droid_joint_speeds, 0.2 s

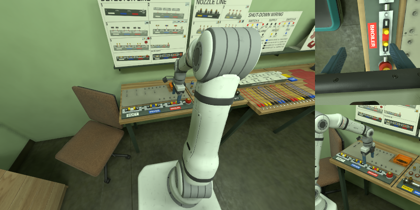R joints 9 15 109 0 55 78, 526 -72 141, 1 0 -100, 100 5 1, 84. Torso joints 410. Camera 2 138 627, 69 -11 -72, -15 -99 0

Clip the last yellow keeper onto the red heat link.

[0.02, -0.09, 0.11, 0.00, -0.01, -0.02, 0.00, 0.000]
